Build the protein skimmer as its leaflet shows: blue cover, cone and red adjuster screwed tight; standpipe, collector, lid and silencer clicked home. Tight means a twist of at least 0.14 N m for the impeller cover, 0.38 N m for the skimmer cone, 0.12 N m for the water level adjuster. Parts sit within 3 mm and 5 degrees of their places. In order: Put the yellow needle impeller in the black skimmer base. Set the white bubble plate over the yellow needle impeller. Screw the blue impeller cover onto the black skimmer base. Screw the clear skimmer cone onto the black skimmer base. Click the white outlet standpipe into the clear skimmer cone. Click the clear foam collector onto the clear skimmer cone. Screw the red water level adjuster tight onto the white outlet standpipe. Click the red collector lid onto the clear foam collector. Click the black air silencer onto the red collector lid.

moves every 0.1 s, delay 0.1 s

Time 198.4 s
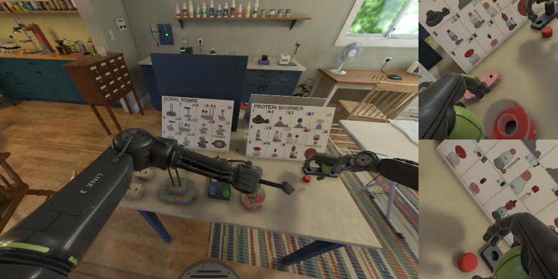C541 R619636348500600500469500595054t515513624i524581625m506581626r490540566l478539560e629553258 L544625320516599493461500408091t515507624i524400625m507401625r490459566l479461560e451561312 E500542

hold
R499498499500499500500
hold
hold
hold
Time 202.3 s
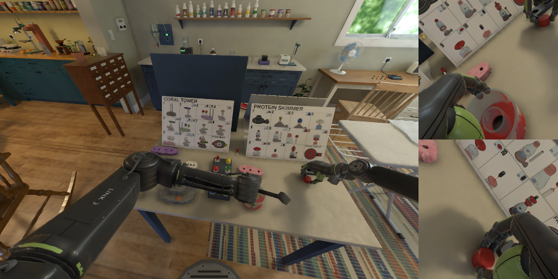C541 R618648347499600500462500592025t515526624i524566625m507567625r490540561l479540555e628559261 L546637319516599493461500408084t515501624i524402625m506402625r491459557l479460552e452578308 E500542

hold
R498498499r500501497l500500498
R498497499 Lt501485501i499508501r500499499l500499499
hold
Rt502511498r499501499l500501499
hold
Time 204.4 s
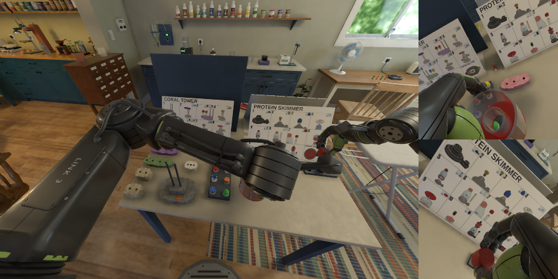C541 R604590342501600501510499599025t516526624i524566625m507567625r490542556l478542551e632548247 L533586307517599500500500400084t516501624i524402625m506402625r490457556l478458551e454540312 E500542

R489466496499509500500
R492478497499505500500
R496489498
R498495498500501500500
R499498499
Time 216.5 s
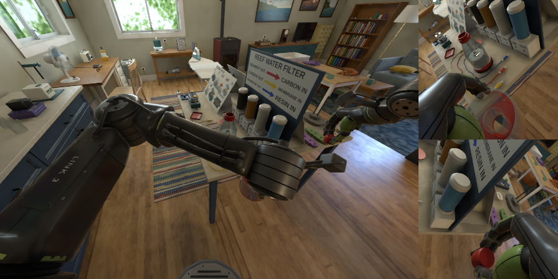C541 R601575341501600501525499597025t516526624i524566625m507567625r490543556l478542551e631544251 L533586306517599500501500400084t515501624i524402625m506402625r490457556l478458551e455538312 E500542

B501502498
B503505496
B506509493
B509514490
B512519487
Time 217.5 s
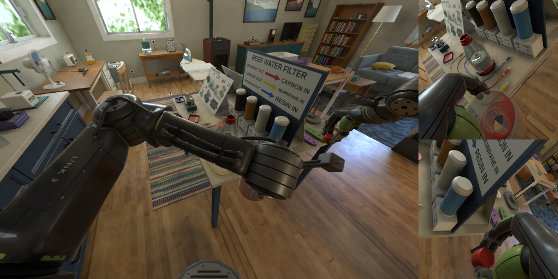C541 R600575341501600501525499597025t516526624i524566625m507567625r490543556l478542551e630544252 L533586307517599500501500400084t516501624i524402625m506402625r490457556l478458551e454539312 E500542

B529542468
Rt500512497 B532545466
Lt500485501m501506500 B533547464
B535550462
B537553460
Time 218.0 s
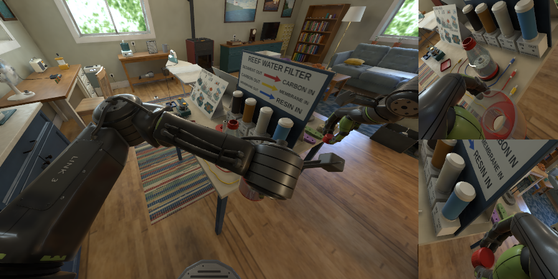C541 R600575341501600501525499597025t515526624i524566625m507567625r490543556l478542551e631544252 L533586307517599500501500400084t516501624i523402625m506402625r490457556l478458551e454539312 E500542

B539555459
B540556458
B541558456
B542559455
B543560454
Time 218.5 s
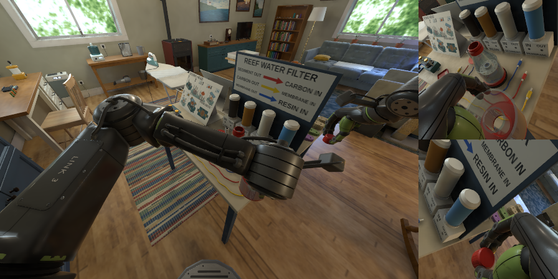C541 R600575341501600501525499597025t515526624i524566625m507567625r490543556l478542551e631544252 L533586307517599500501500400084t516501624i524402625m506402625r490457556l478458551e454539312 E500542

B543560455
B542560455
B542560455
Lt499484501 B542558456
B542558456
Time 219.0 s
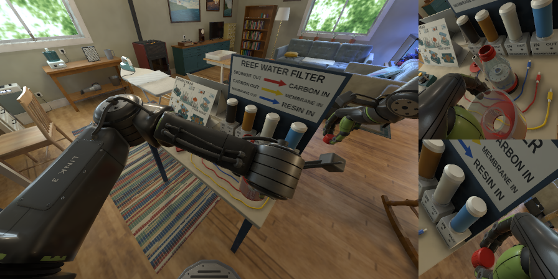C541 R600575341501600501525499597025t515526624i524566625m507567625r490543556l478542551e631544251 L533586306517599500501500400084t516501624i524402625m506402625r490457556l478458551e455539312 E500542

B540557457
B540556457
B538553459
B536551462
B534548464
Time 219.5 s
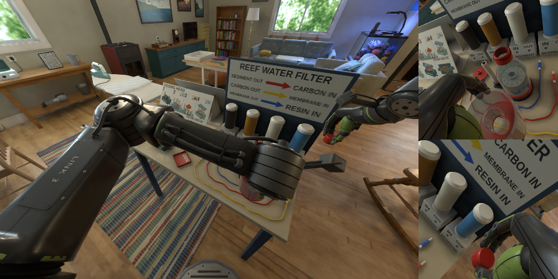C541 R600575341501600501525499597025t515526624i524566625m507567625r490543556l478542551e632544251 L533586306517599500501500400084t514501624i524402625m506402625r490457556l478458551e455539312 E500542

B532546465
Lt502485501 B530544468
B528542470
B525537473
B523533476
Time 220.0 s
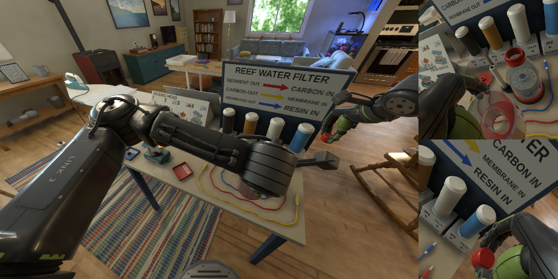C541 R597575343500600502525498597025t515526624i524566625m507567625r490543556l478542551e626544257 L530586309516599501501501400084t515501624i524402625m506402625r490457556l478458551e447539316 E500542

B520528479
B516523481
B512518485
B510515488
Rt502512497 B507511492
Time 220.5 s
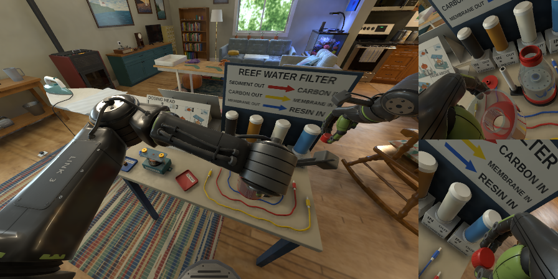C541 R598575342501600501525499597025t515526624i524566625m507567625r490543556l478542551e628544255 L531586308517599500501500400084t515501624i524402625m506402625r490457556l478458551e450539314 E500542

B504507495
hold
hold
hold
hold
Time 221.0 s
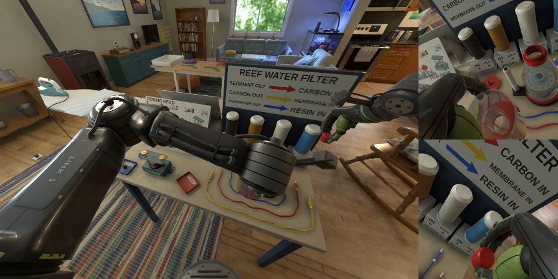C541 R598575342501600501525499597025t516526624i524566625m507567625r490543556l478542551e628544256 L531586308517599500501500400084t515501624i524402625m506402625r490457556l478458551e450539315 E500542

hold
R489499503500497500500 L494506502500502500500e508494498
R481498505500494500500 L492513501500504500500e505498499
R467498507500490499500 L489525501500508500500e496508502
R455500510500485499500 L485535500500511500500e491516503
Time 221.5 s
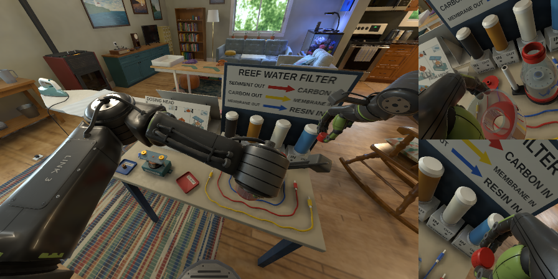C541 R594574343501600501521499598025t516526624i524566625m507567625r490543556l478542551e627543258 L529589308517599500498501400084t515501624i524402625m506402625r490457556l478458551e447539315 E500542

R448508511500482500500 L481539501500512500500e486520503
R447517511500481500500 L482538501499512500500e486518502
R448524511499481500500 L487529500499509500500
R451527511500482500500 L492517500500506500500
R454532510500482500500 L496508500
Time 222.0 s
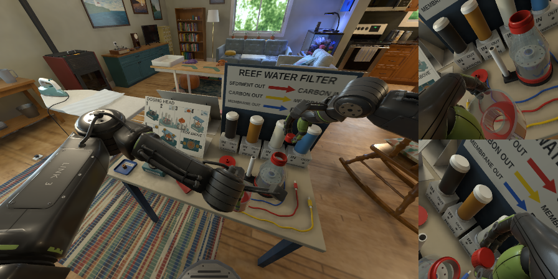C541 R568581347501600501488499599025t516526624i524566625m507567625r490543556l478542551e622540271 L522607307516599496478500403084t515501624i524402625m506402625r490457556l478458551e435549316 E500542

R457536509500481500500 L498503501
R463540508500483500500
R471540507500487500500e496511509
R483533505500492500500
R494522503
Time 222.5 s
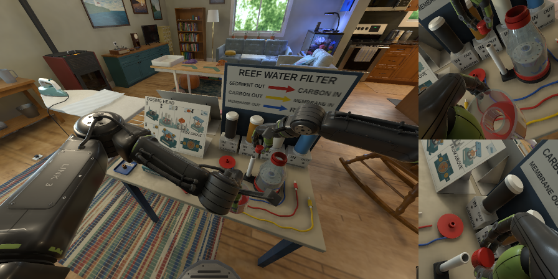C541 R547600351501600500458500591025t516526624i524566625m507567625r490543556l478542551e615544284 L521609307516599496475500403084t515501624i524402625m506402625r490458556l478458551e434550315 E500542

R499511501
hold
hold
hold
hold
hold
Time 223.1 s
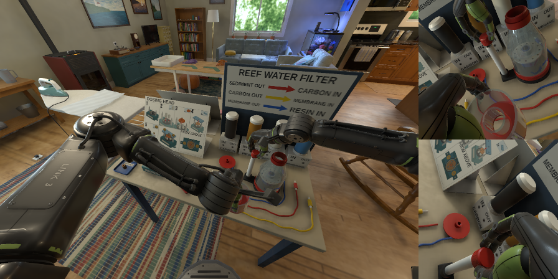C541 R545605351501600501456500590025t516526624i524566625m507567625r490543556l478542551e614546285 L521609307516599496475500403084t515501624i524402625m506402625r490457556l478458551e434550316 E500542

R499501502 L499501502
R499502503 L499502503
R499502503 L499502503
hold
hold
R499501501
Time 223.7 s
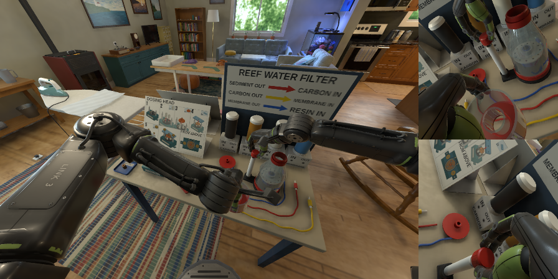C541 R545606352501600501456500590025t516526624i524566625m507567625r490543556l478542551e614546285 L521610307516599496475500403084t515501624i524402625m506402625r490457556l478458551e434550316 E500542

hold
R498504500501500502500
R496507499501500503500
R497509499t500512497
R498509501
R499508502
R499507501
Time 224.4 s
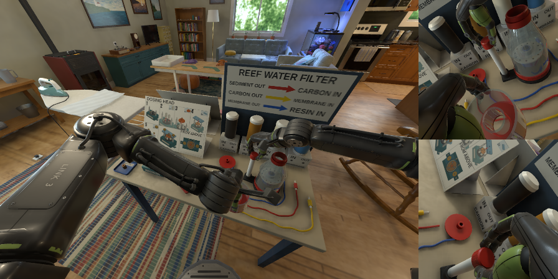C541 R545609351498600502456498590025t515526624i524566625m507567625r490543556l478542551e615548285 L521610307516599496475500403084t515501624i524402625m506402625r490457556l478458551e434550316 E500542

hold
hold
R499502502500509500500
R499502501500520500500
R499502501500531500500
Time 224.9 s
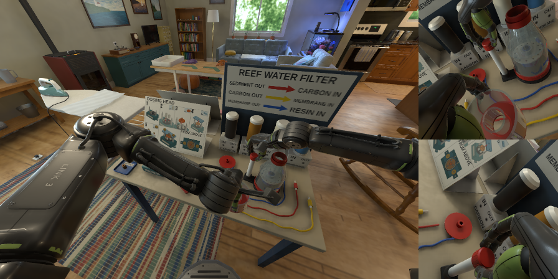C541 R545610351498600502460497592025t515526624i524566625m507567625r490543556l478542551e614549285 L521610307516599496475500403084t515501624i524402625m506402625r490457556l478458551e434550316 E500542

R499502501500539500500e490501512
R499502501500541500500
R499502501500542500500
R499502500500542500500e478502521
R499502500500542500500
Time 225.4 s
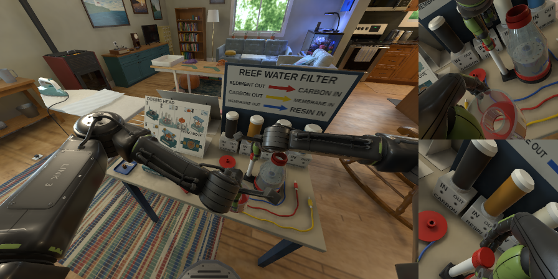C541 R545610351499600503528497596025t515527624i524566625m507567625r490543556l478542551e606550296 L521609307516599496475500403084t515501624i524402625m506402625r490457556l478458551e434550316 E500542

R499502499499542500500t503511497i499493498m499494498
R499502499499542500500
R498503499499541499500e473484516 Le511500501
R498502499499541499500e472469514
R498501499499537500500t499509498i498491498e477473509
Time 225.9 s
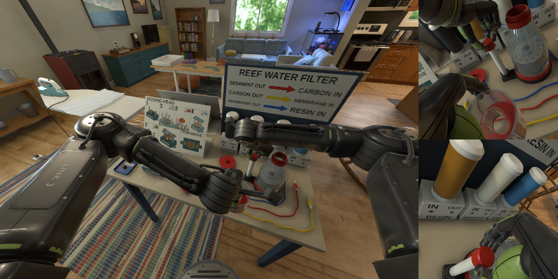C541 R545611351501600503587497548025t517528624i524567625m506567625r490543556l478542551e588550308 L521610307516599496475500403084t515501624i524402625m506402625r490457556l478458551e434550315 E500542

R498501499499531500500e482479505
R498501500499524500500e487484503
R499501501499518500500t499508498i499494499m500497499e494487500
R499501501499510501500t500503500i500498500m500499500
Rt501500500i500502500m500502500
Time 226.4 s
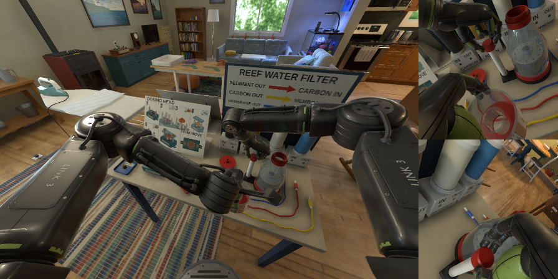C541 R545610350503600501600497497025t517526624i524566625m506566625r490543556l478542551e575539312 L521609307516599496475500403084t515501624i524402625m506402625r490457556l478458551e435550315 E500542

Rt501497500i500504500m500504500
Rt500496500i500506500m500505500
R499502501500500500500t499494500i500507500m500506500r500499502l500499504
Rt498496500i500504500r500498506l500499503
Rr500499504l501498506
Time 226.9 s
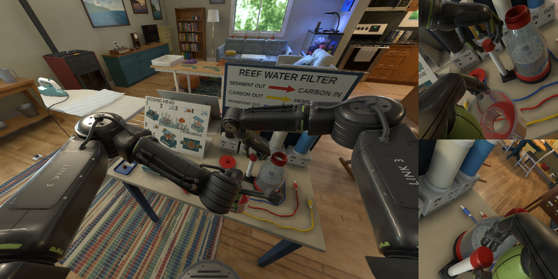C541 R545611350503600501600497494035t517522624i524572626m506572625r490543557l478541551e574539312 L521610307516599496475500403084t515501624i524402625m506402625r490457556l478458551e434550315 E500542

Rr500499503l500500503
Rr500500502l500500503
Rt499500500i499500500l500500502 Li500508502m499506500
Rr500500502
Rr500500502
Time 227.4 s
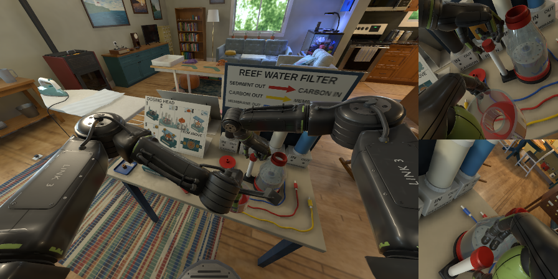C541 R545611350503600501600497494040t516519624i524574626m506574625r490541562l478540557e574539312 L521610307516599496475500403084t515501624i524402625m506402625r490457556l478458551e434550315 E500542

R499500502500498500500r500500502l500500501
R499500503499489501500r500500502
R498500504499478502500
R498500504499466502500r500499501e527488487
R499500503499457500500r500499501l501499501e533487483
